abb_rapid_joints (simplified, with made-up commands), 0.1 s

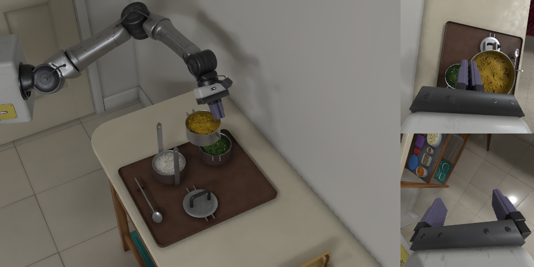R joints 78 22 -54 98 -95 88 11, 542 -8 198, 15 53 -83, 88 -46 -14, 94. L joints 39 120 -48 83 -59 49 -12, 327 787 242, 60 22 -77, 33 -94 0, 4. Torso joints 169. Base. Camera 1509 548 1372, -70 11 -71, 15 99 0
T_ROB_R: MoveAbsJ [78.3,22.0,-54.3,97.9,-95.4,88.5,10.8], v10, fine, tool0;
T_ROB_R: g_MoveTo 94.0;
T_ROB_L: MoveAbsJ [38.7,120.3,-47.8,83.0,-59.0,48.9,-11.9], v10, fine, tool0;
T_ROB_L: g_MoveTo 3.8;
Set_torso [169.4];
Set_base [0.0,0.0,0.0];

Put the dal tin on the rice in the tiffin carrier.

T_ROB_R: MoveAbsJ [78.3,22.0,-54.3,97.8,-95.4,88.4,10.8], v10, fine, tool0;
T_ROB_L: MoveAbsJ [40.8,124.5,-45.3,92.3,-60.7,50.3,-6.7], v400, fine, tool0;
T_ROB_L: g_MoveTo 0.3;
Set_base [0.1,-0.2,0.0];
